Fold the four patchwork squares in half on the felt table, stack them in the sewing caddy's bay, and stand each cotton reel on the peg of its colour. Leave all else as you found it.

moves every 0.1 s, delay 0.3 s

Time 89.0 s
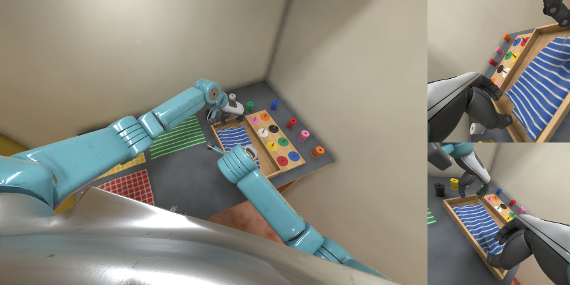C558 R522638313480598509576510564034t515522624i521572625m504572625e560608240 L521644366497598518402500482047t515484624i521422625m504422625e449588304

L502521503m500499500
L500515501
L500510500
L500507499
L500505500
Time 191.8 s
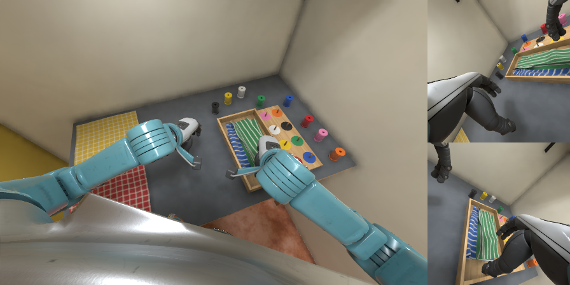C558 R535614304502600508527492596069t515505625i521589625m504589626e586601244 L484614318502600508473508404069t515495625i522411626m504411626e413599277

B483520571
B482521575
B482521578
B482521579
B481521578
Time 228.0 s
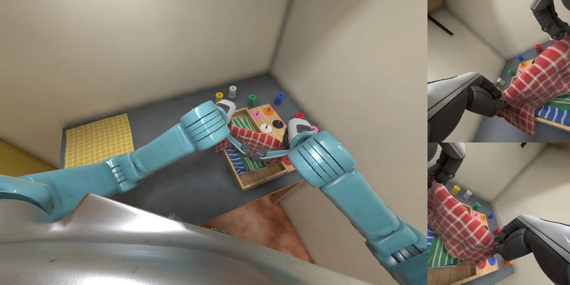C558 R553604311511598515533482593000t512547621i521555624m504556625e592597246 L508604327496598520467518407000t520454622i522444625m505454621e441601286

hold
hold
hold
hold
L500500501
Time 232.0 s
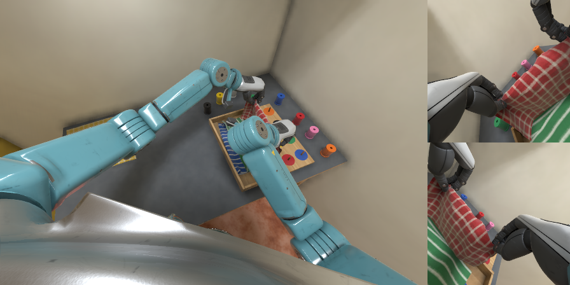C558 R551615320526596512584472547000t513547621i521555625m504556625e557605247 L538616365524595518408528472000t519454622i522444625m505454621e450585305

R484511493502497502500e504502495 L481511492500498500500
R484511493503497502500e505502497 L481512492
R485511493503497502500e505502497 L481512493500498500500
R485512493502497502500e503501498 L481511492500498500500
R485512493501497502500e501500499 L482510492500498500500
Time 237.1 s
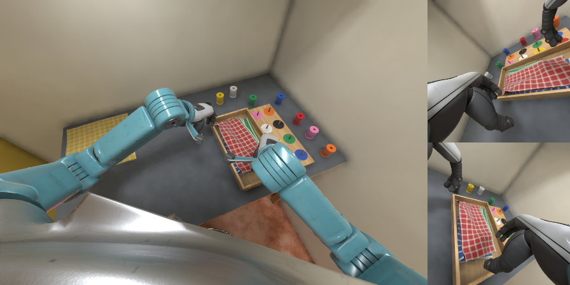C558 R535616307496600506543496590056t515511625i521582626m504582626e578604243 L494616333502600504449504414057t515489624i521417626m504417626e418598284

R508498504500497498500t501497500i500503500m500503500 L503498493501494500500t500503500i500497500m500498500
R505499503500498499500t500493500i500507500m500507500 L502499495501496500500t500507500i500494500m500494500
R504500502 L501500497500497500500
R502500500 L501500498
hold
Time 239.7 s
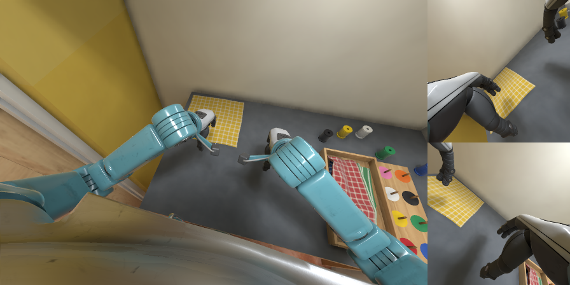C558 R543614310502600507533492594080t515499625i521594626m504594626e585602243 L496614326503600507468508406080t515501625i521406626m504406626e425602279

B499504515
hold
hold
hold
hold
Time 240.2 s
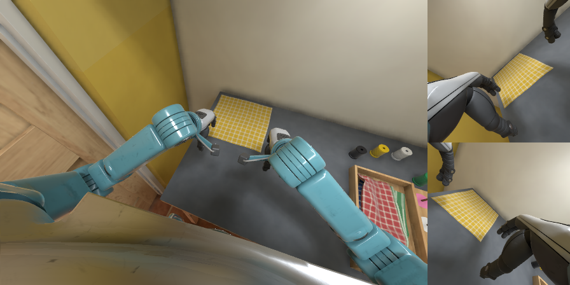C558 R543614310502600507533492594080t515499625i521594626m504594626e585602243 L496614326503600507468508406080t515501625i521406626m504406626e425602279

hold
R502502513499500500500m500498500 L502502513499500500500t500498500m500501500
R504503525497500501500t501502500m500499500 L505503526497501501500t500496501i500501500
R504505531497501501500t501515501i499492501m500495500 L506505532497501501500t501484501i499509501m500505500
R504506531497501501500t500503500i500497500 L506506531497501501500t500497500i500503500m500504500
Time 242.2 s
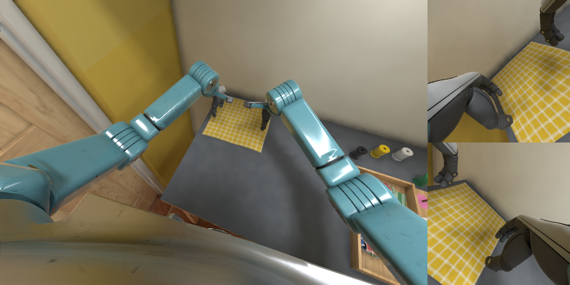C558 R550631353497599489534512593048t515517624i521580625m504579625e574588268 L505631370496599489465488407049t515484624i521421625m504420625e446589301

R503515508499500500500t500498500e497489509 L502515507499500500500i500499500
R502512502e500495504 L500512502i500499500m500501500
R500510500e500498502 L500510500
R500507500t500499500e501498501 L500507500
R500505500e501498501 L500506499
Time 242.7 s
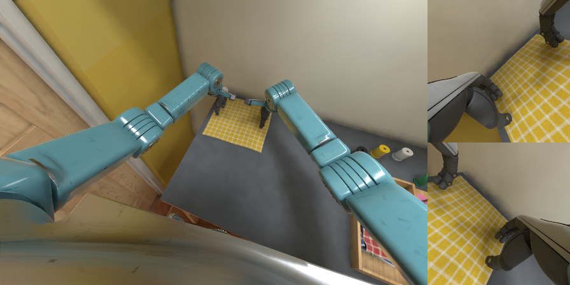C558 R552639361495599485535516592043t515518624i521576625m504577625e568580276 L508639378495599485465484408044t515482624i521423625m504423625e456582306

Re502498501 L500503500
R500501500 L500502500
hold
hold
R500501499 L499500499
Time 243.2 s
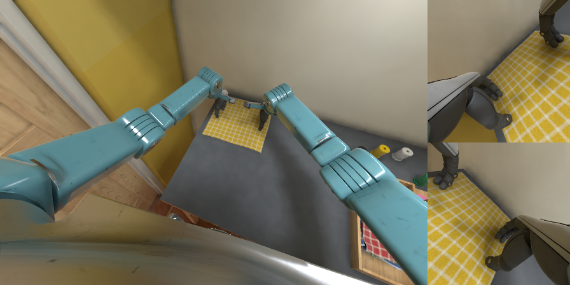C558 R552642361495599485535516592044t515517624i521576625m504577625e569579277 L508642378495599485465484408044t515483624i521424625m504423625e457583305

R500501497 L499501497
R499500496i500501500 L498501496
R498500495 L498501495
R498500495 L498501495
R498501494 L498501494i500500501
R498501494 L497501494
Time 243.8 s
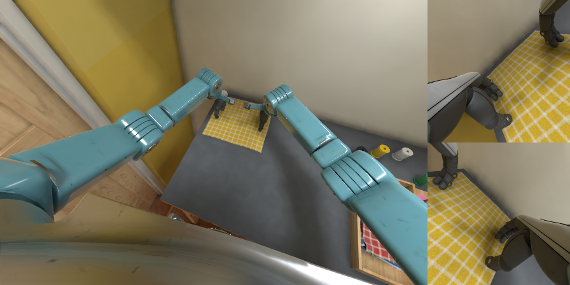C558 R552642360495599485535516592045t515517624i521577625m504577625e570580276 L507643377495599485465484408044t515483624i521423625m504423625e456584305

R498500494i500499500 L497501494i500500501
R498500494 L497501494
R498501494 L497502494i500502500
R498501495 L497502494
R498500495 L497502494
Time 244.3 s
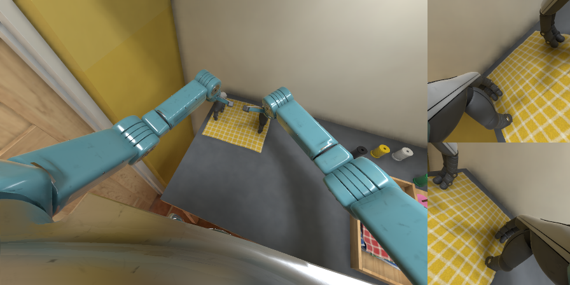C558 R551642357495599485535515592045t515517624i521577625m504577625e572582274 L506642374495599485465485408046t515483624i521421626m504423625e454586303

R498500495 L498502495i500503499
R498501496 L498502496
Li500503499
L499501499
hold
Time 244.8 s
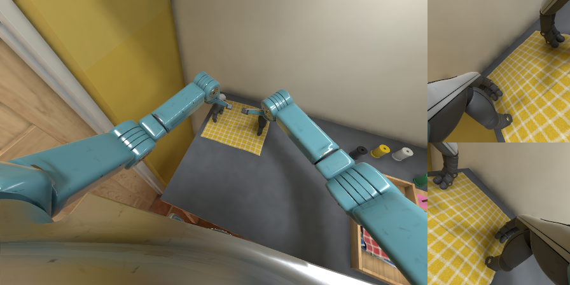C558 R549642354495599485535516592045t515517624i521577625m504577625e573584272 L505642371495599485465485408045t515483624i521423625m504423625e451589301

hold
R500501499502500499500 L500501499502500500500i500499500
R500502499505500498500 L500502499505500499500i500498501
R500502498507500498500 L499502498507500497500
R499502498507500498500 L499502498508500497500m500500501
R499502499507500497500 L499503499507500497500
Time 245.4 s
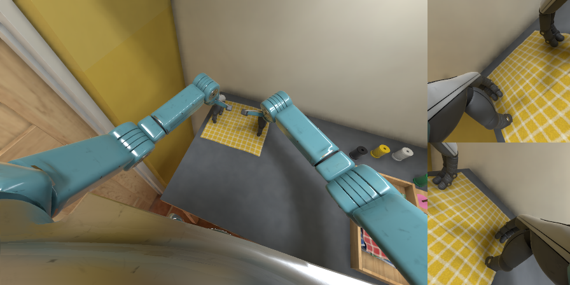C558 R549642354495599487535514593045t515517624i521577625m504577625e574585271 L505643371495599486465485407044t515483624i521425625m504423625e450589301

R499502499506500497500 L500503499506500497500i500498500
R499501500505500498500 L499502500505500498500
R499500500504500499500t500502500i500497500m500497500 L499501500504500499500t500498501i500501500m500502500
Rt500506500i500496500m500498500 L499501500t500496500i500504500
R499501498t500502500i500498500 L499501499t501486498i500511498m500505498
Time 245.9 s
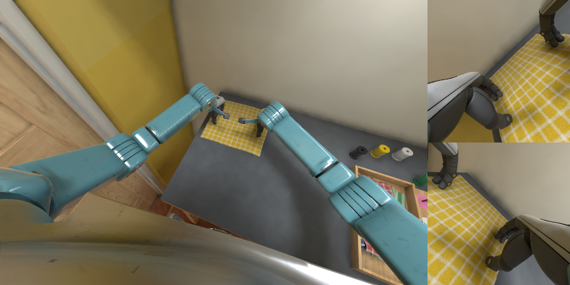C558 R549643354500600499535500594045t515517624i521577625m504577625e576589267 L505643370500600500465500406044t515483624i521424626m504424625e445594296

R499501498t500504500i500497500m500498500e504499500 L498501498t502472493i499518496m500509497
R499501497t501513497i500491498m500494499e504499499 L499501498t499500500i500501500m500502500e495500500
R499500497t500503500i500496500m500495500 L499500498t499506501i500496501m500498501
R499500497t500502500i500496500m500495500 L499499498t499503502i500499501m500500501
R499500497t499499501m500496500 L499500497t500502502i500500501m500501501
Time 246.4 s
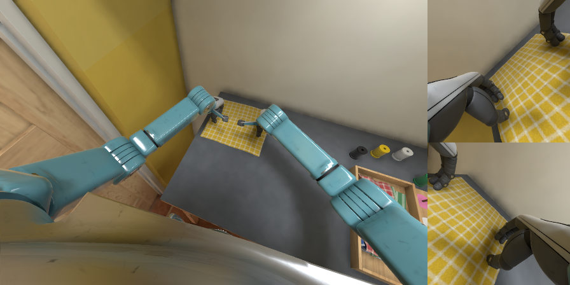C558 R549643353501600502535498594037t515522624i521573625m504574625e577590266 L504644370500600502465502406017t517466621i521437623m504431623e444595294

R499500497t500504500i500497500m500499500 L499500497t500498501i500503501m500504501
R499500498t500499500i500499500m500499500 L499501497t500499501i500502501m500504501
R499500498t500503500i500496500m500496500 L499501497t500497500i500505500m500505500
R499500497 L499501497m500506500
R499500497i500496500m500496500 L499501497t500494498i500506498m500503498
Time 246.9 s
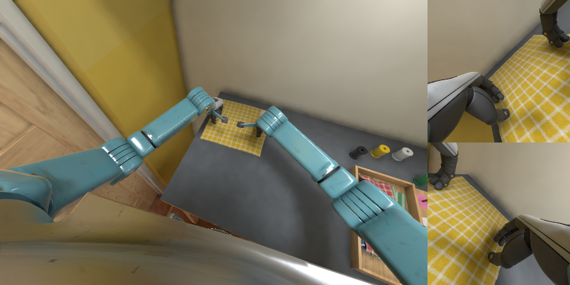C558 R548643352501600502535498594024t515528624i521566625m504568625e578590265 L504643368501600502465502406024t515471624i521433626m504431626e442596294

R499500497t500503500i500496500m500496500 L499501497t501483494i500512496m500506497
R499500497i500496500m500496500 L499501497t500499501i500504500m500505500
R499501497t500503500i500496500m500496500 L499500497m500502501
R499501497t500503500i500496500m500496500 L499499497t499506503i500498502m500502501
R499500497i500496500m500496500 L499500497t500499501i500502501m500504500
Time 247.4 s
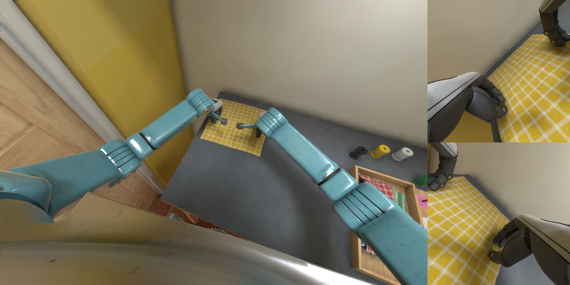C558 R548643350501600502535498594016t515530624i521561625m504563625e578591264 L503644367501600502465502406003t516459621i521444623m504439624e441596293

R499500498t500503500i500496500m500496500 L499501498t500497500i500504500
R499500499i500495500m500495500 L499501498t500497500i500505500m500504500
Rt500503500i500495500m500495500 L499501499t500496500i500506499m500504500
Rt500503500i500495500m500495500 Li500505500m500504501
Rt499503500i500495499m500495500 Lt500497500i500505499m500504500
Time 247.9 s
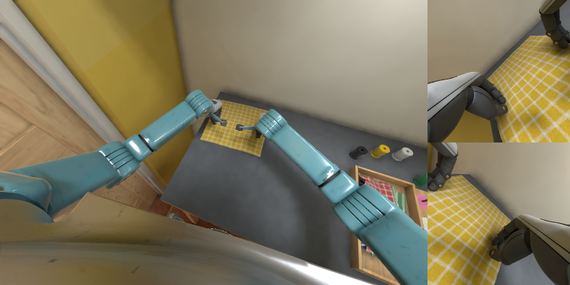C558 R547643349501600502535498594006t516534624i521556625m504556625e578592263 L503644365501600502465502406003t515462624i521445626m504444625e440597292

Rt499503501i500495499m500495500 Lt500495500i500505499m500505500
R500499500t500501500i500505500m500505500 L500500501t500503500i500493501m500496500
R500497501i500507501m500506500 L500498501i500493501m500495500
R501496502t500497500i500509500m500509500 L500496501t500505499i500495500m500494500
R501495502500499500500 L500494502t500505500i500491501m500495500
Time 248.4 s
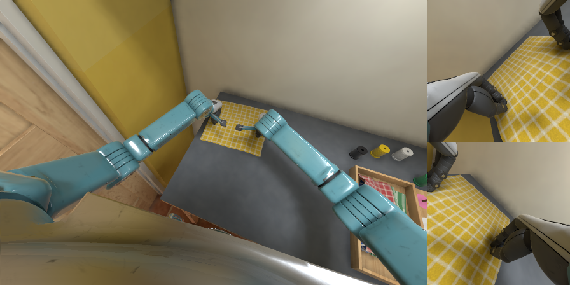C558 R547643349501600502535498594000t515538625i521550625m504549625e578592263 L503643365501600502465502406000t515460625i521449626m504450625e440597292

R500496502t500495500i500505500m500505500 L500495502500499500500t500502500i500493500m500497500
R500497502t500496500i500504500m500504500 L500497502t500504500i500490500m500495500
R500498502t500496500i500504500m500504500 L501498501t500502500i500494499m500497500
R500499502t500495500i500504500m500505500 L500499501t500506500i500494499m500494500
R500500502t500495500i500504500m500504500 L500500502t500503500i500498499m500497500
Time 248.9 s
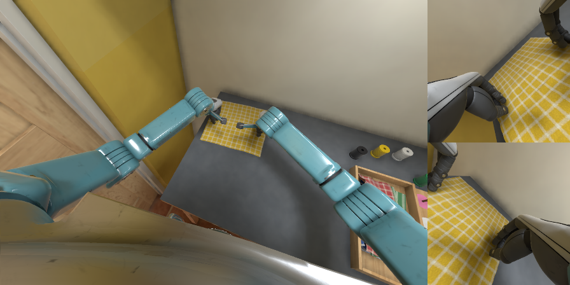C558 R547641350501600502534498594010t515535624i521560626m504559625e579591263 L502642366500600502465502406008t515465624i521442627m504442625e440597293

R501500503500499500500t500495500i500505500m500505500 L500500502500499500500t500506500i500495499m500494500
Rt500496500 Lt500503500i500497500m500497500
R501500502t500495500i500505500m500505500 L501500501t500507500i500494500m500494500
R501500502i500504500m500504500 L500500502t500504500i500497500m500497500
R500500503t500494500i500505500m500505500 L500500502t500507500i500494500m500494500
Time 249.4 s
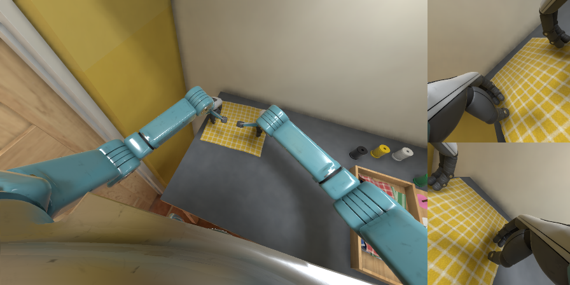C558 R547641351501600502534498594023t515528624i521566625m504566625e578590264 L503641367500600502466502406021t515471624i521435625m504435625e440596293

R500500502500499500500t500496500 Lt500503500i500497500m500497500
R500500502t500494500i500505500m500505500 L501500501500499500500t500506500i500494500m500494500
R501500502 L501500501t500503500i500497500m500497500
Rt500494500i500506500m500506500 L500500502t500507500i500494500m500493500
R500500502t500496500i500504500m500504500 Lt500503500i500497500m500497500
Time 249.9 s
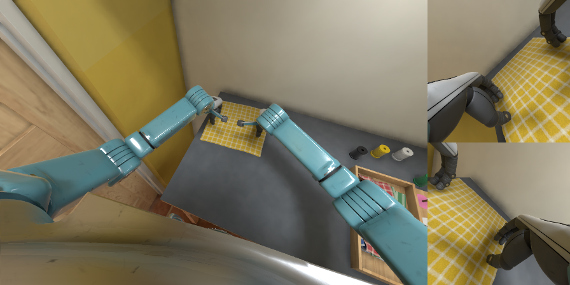C558 R548641352501600502533498594036t515521624i521572625m504572625e578590265 L503641367500600502467502406035t515478624i521428626m504428625e441596293

R500500502t500494500i500506500m500506500 L500500502t500507500i500493500m500494500
R500500502500499500500t501497500i500503500m500503500 L500500502500499500500t500503500i500497500m500497500
R500501502t501494500i500506500m500506500 Lt500507500i500493500m500493500
R501501502t500496500i500503500m500503500 L500500501t500503500i500497500m500497500
R501500502t500494500i500506500m500506500 L500500502t500507500i500494500m500494500
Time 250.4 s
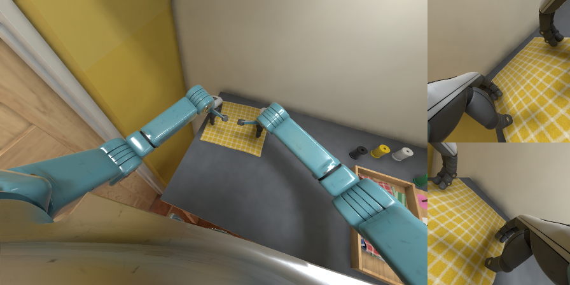C558 R548641353501600502533498595050t515514624i521580625m504580625e578589266 L503641368500600502467502405049t515485624i521421626m504421625e441596294

R500499503t500497500i500503500m500503500 Lt501503500i500497500m500497500
R500500503t500494500i500506500m500506500 L501500501t501507500i500494500m500493500
R500500502500499500500t500496500i500503500m500504500 L500501501500499500500t500504500i500497500m500497500
R501501502t500493500i500506500m500506500 L500501502t500507500i500493500m500494500
R501502502t500496500 L500502502t500504500i500496500
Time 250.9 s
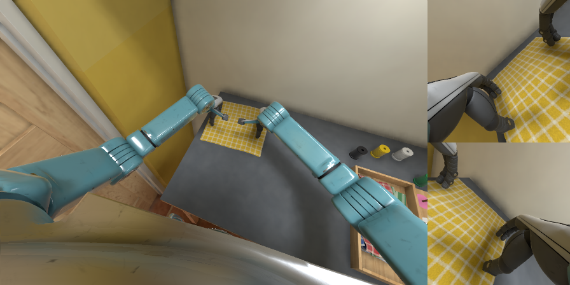C558 R548641354501600502532498595063t515508624i521586626m504586625e577589266 L503641369500600502468502405063t515492624i521414626m504414625e442596294

R500503502t500494500i500506500m500506500 L500503502t500506500i500493500m500493500
R500504502 L500504501i500496500
R500504502t500495500i500504500m500505500 L500503501t500505500i500496500m501495500
R501503501i500503500 L500503501
R500502500 L500502500
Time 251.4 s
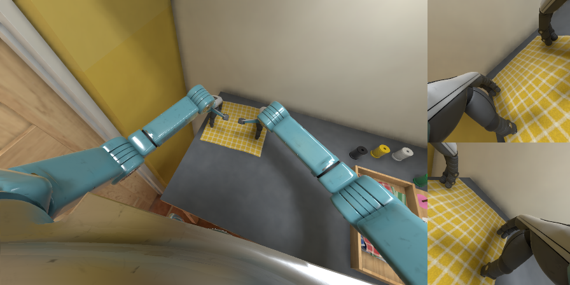C558 R548642355501600502531498595079t515500624i521594626m504594625e577589267 L503642370500600502469502405079t515500625i521406626m504406625e443595294

L500502500
R500501500
L500501500
hold
hold
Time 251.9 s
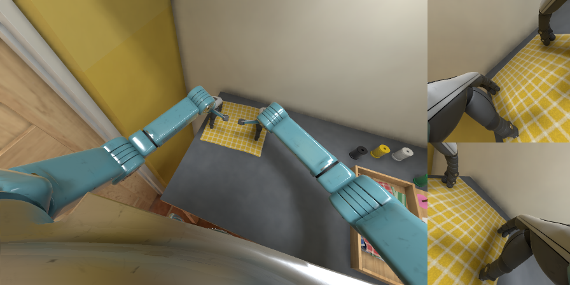C558 R548643355501600502531498595087t515496624i521598626m504598625e576589267 L503644370500600502469502405086t515504624i521403626m505402625e443596294

Rt500501500 Lt500499500
Rt500508501i500496501m500497500 Lt500492501i500504501m500503500
Rt500502500i500499500m500498500 Lt500498500i500501500m500502500
Rt500506501i500497500m500498500 Lt500493501i500503500m500502500
Rt501515501i499491501m500495500 Lt501484501i500509501m500505500
Rt500499500i500501500m500499500 Lt501500500i500498500m500501500
Rt500506500i500498500m500497500 Lt500493500i500502500m500503500
Rt500494499i500504499m500501500 Lt500506499i500496499m499500500
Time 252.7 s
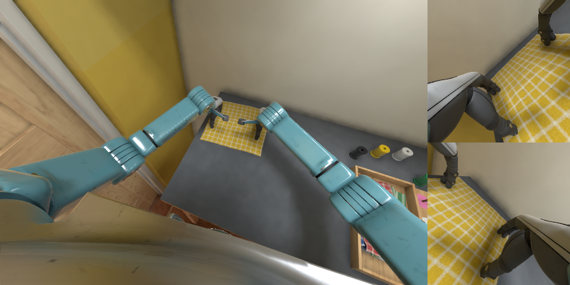C558 R548643355501600502531498595080t515500625i521595626m504596625e576589267 L503644370500600502469502405080t515500625i521406626m505404625e443596294

Rt500498499i500499499m500498500 Lt500502499i500500499m500502500
Ri500502500 Li500497500m500501500
Rt500509500i500495500m500495500 Lt500493500i500503500m500503500
Rt500501500i500499500m500499500 Lt500501500i500501500m500501500
Rt500510500i500493500m500497500 Lt500499500i500502499m500502500
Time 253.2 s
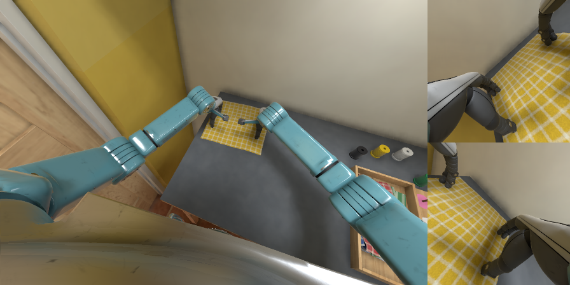C558 R548643356501600502531498595075t515502625i521593626m504593625e576589267 L503643370500600502469502405075t515497625i521407626m504408625e443596294

Rt500498500i500501500m500499500 Li500502500
Rt500504500i500498500m500498500 Lt500496500i500501500m500502500
Rt500496500i500501500m500501500 Lt500488500i500506501m500504500
Rt500498500i500502500m500499500 Lt500498500i500503500m500502500
R500501500t500505500i500498500m500498500 Lt500492500i500505500m500503500
Rt500500499i500500499m500498500 Lt500504500i500500499m500500499
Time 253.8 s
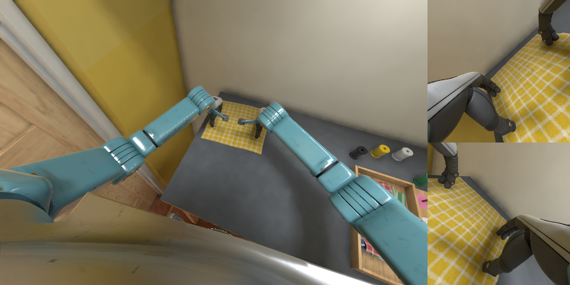C558 R548643355501600502531498595067t515507625i521590626m504589625e576589267 L503644370500600502469502405071t515495625i521409626m504410625e443596294

Ri500498500m500499500 Lm500500499
Rt500505500i500498500m500497500 Lt500505500m500499500
Rt500499500i500499500m501500500 Lt500504499
Rt500502500i500501500m500499500 Lt500499499i500502500m500501500
Rt500506500i500498500m500499500 Lt501490500i500507500m500504500
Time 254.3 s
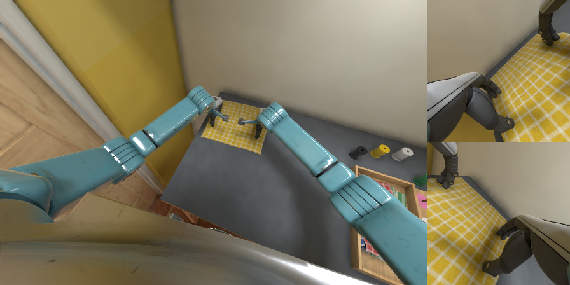C558 R548643355501600502531498595066t515507624i521589625m504587625e576589267 L503643370500600502469502405063t515492625i521413625m504413625e443596294

Rt500501500i500498500m500499500 Lt500497500i500503500m500501500
Rt500505500m500499500 Lt500499500i500499500m500501500
Rt501511500i500494500m500496500 Lt500501500i500499500m500502500
Rt500501500i500501500m500499500
Rt501510500i500494500m500496500 Lm500500501
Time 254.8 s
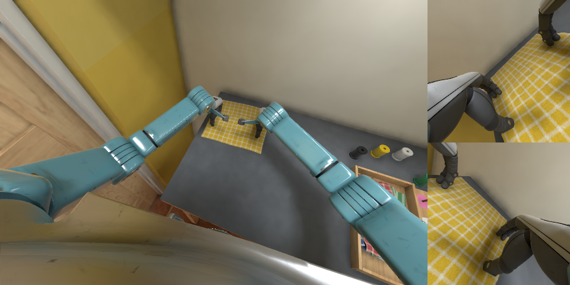C558 R548643355501600502531498595062t515509624i521586626m504585625e576589267 L503643370500600502469502405058t515489624i521417625m504415625e443596294

Rt500499500i500498500m500498500 Lt500492500i500505500m500502500
Rt500507500i500495500m500497500 Lt500498500i500502500
Rt500498500i501500500m500499500 Lt500492500i500505500m500503499
Rt500501500i500499500 Lt501485498i500510499m500506499
Rt500499500i500499500m500499500 Lt502475496i500516498m500509499
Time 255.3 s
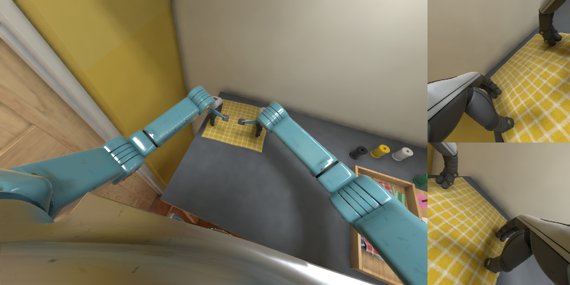C558 R548643355501600502531498595052t515514624i521581626m504582625e576589267 L503644370500600502469502405058t515490624i521417625m504416626e443596294

Lm500509499
Lt499511501i500493501m500498501
Rm500499500
hold
hold
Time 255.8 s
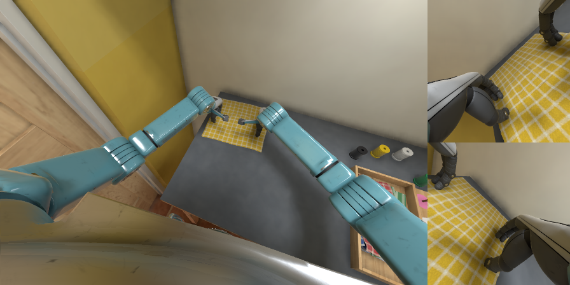C558 R548643355501600502531498595051t515514624i521580626m504580625e576589267 L503644370500600502469502405023t517467622i521433624m504426624e443596294

Lt500505501
hold
Rt499500500
Lt500502500
hold
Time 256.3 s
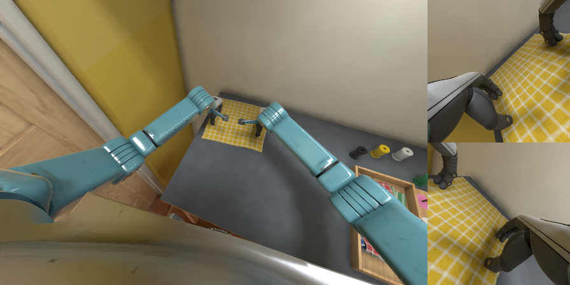C558 R548643355501600502531498595050t515514624i521579626m504579625e576589267 L503643370500600502469502405050t515486625i521421625m504421625e443596294

hold
R500499500 L500499500
R500497500t499497500i500503500m500503500 L500496500t500504500i500497500m500497500
R500495500500499500500 L500495500
R500495501t500497500 L500496500500499500500t500502500i500497500
R501497501t501496500i500503500m500503500 L500497500t500502500i500496500m500497500
R501498501t501497500 Lm500497500
Rt501495500i500505500m500505500 Lt500504500i500495500m500495500
R500500500500499500500t500498500i500502500m500502500 Lt500502500i500498500m500497500
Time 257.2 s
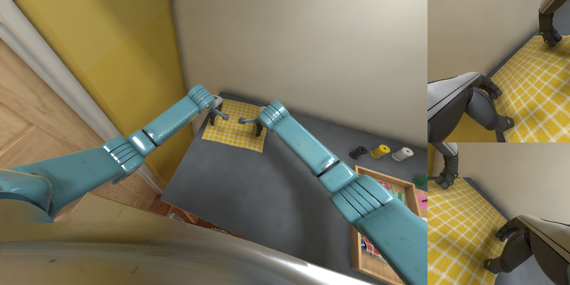C558 R548642355501600502530498595055t514512624i521582626m504582625e577588267 L503642370500600502469502405056t515490625i521418625m504418625e443595295

R500500500t500494500i500505500m500506500 L500500500500499500500t500506500i500495500m500495500
Rt500497500i500502500m500503500 Lt500503500i500498500m500498500
R500500501t500494500i500506500m500506500 L501500499t500506500i500494500m500494500
Rt500497500i500503500m500502500 Lt500503500i500497500m500497500
Rt500494500i500507500m500506500 Lt500506500i500494500m500494500
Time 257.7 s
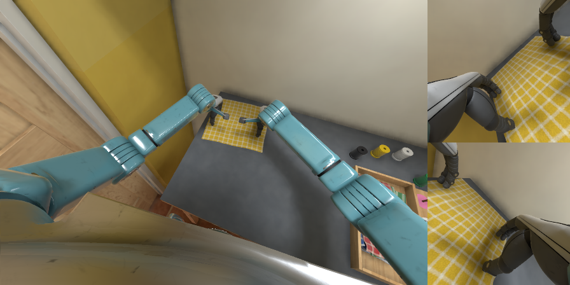C558 R549641356501600502529498596064t515507625i521586626m504587625e577588267 L503641370500600502470502405065t515493625i521413625m504413625e443595295

R500500500500499500500t500497500i500503500m500503500 Lt500503500i500497500m500497500
Rt500494500i500506500m500507500 L500500500500499500500t500506500i500494500m500494500
R501500500t500497500i500503500m500503500 Lt500503500i500497500m500497500
Rt500494500i500506500m500506500 Lt500506500i500494500m500494500
R500500501i500503500m500503500 Lt500503500i500497500m500497500
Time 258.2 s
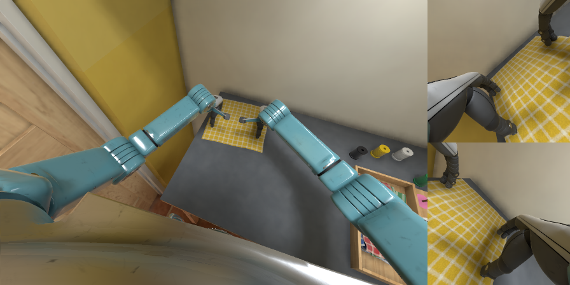C558 R548641356501600502529498596079t515500625i521594626m504594626e577588267 L503641370500600502471502404079t515500625i521406626m504406625e443595294

R500501501t500494499i500505499m500506500 L501501500499500500500t501506499i500495499m500494500
R500502501500499500500t500497499 L501502500t501503500
R501503500t500495499i500505499m500506500 L500503500500499500500t501505499i500495499m500494500
R501504500 L500503499
R500504500 L500504499t500503499
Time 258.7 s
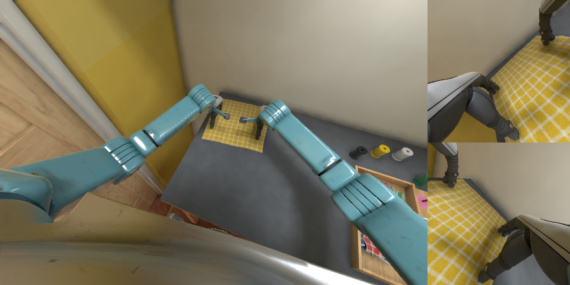C558 R549641356501600502529498596093t515492624i521601626m504600626e577588268 L503642370500600501472501404093t515507625i521399625m504400625e444595294

R499503500 L500503500
R500503500 L500503500
L500502500
R500501500
hold
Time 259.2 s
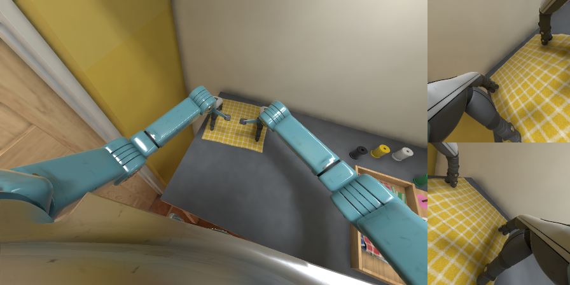C558 R549643356501600502528498596096t515488623i521604625m504606626e577588267 L503643369500600501472501404096t516512623i522394624m504394626e444596294

hold
R500500499t500502501i500501500m500498500 L500501499t500498501i500502501m500502500
R500500498t500504501i500498500 Lt500496501i500504501m500504499
R500500498t500505502i500498501m500499500 L499500498m500505500
R499500498t500512503i499493502m500497500 L499500497t500496501m500503500
R499501498t500502500i500498500m500496499 Lt500493502i500499500m500502501
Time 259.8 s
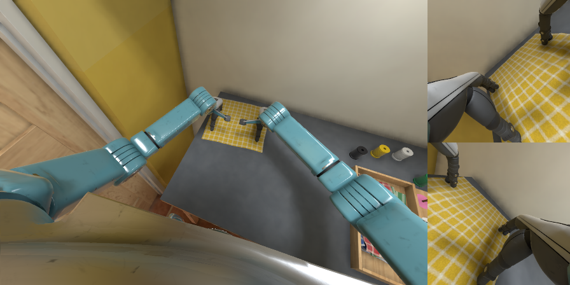C558 R549644356501600502528498596096t515489623i521604625m504605626e576588267 L503644369500600501472501404096t515512623i521395624m504394625e444596294

R500501497t500507502i500495501m500499500 L499501498t500483503i500505501m500505501
R500501498t501518503i500490502m500496501 L499501497t500471502i499513502m500510500
R499501498t500502499i500498499m500496500 Lt501460499i499522502m500513500
R499501498500500500500t500505501i500499500m500496500 L499502498t502464496i499520501m500512499
R500502498t501511501i500496500m500495500 L499503499t502472494i500515498m500509499
